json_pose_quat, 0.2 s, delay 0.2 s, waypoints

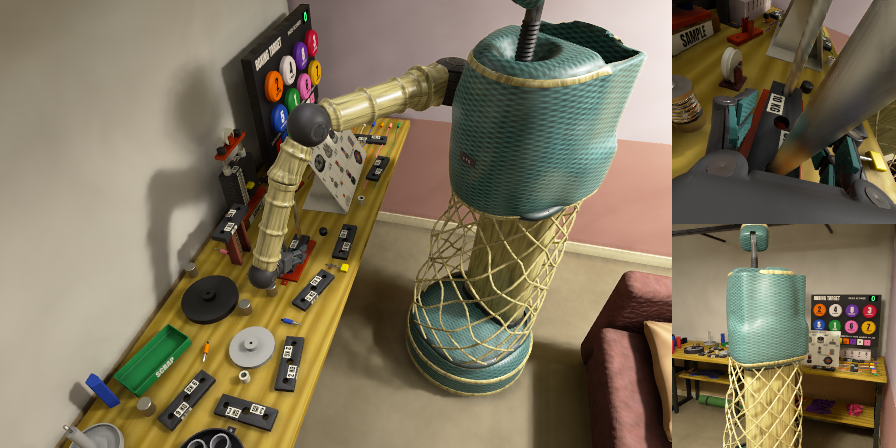R 668 -312 65, -69 -57 -45, -64 77 1, 76. Base. Camera 1043 709 1194, -35 -64 -69, -84 54 -7
{"arm": {"position": [0.668, -0.312, 0.065], "rotation": [0.495, 0.291, -0.800, 0.175], "gripper": 0.076}, "base": [0.000, 0.000, 0.000]}

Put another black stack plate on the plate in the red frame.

{"arm": {"position": [0.669, -0.311, 0.065], "rotation": [0.495, 0.286, -0.801, 0.175]}, "base": [0.001, 0.000, 0.000]}
